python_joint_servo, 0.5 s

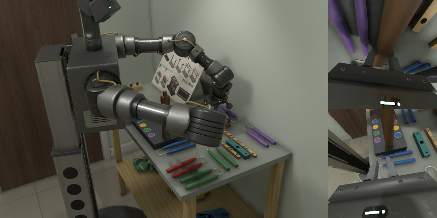R joints 95 47 -123 134 -20 7 -120, 320 -100 127, -23 74 -63, 95 30 0, 23. L joints 93 -3 -139 58 -75 23 -104, 586 222 26, -13 42 -90, -96 -29 0, 35. Torso joints 721. Base. Camera 128 -1279 904, 12 87 -48, 99 -16 -4
right.servo_j([1.653, 0.823, -2.154, 2.340, -0.353, 0.121, -2.096])
right.gripper.move(0.023)
left.servo_j([1.626, -0.059, -2.429, 1.017, -1.304, 0.397, -1.816])
left.gripper.move(0.035)
torso.move(0.721)
base.move(0.000, 0.000, 0.000)

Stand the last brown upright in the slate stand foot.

right.servo_j([1.654, 0.821, -2.153, 2.342, -0.354, 0.118, -2.094])
left.servo_j([1.821, 0.235, -2.203, 1.500, -1.248, 0.269, -1.640])
left.gripper.move(0.025)
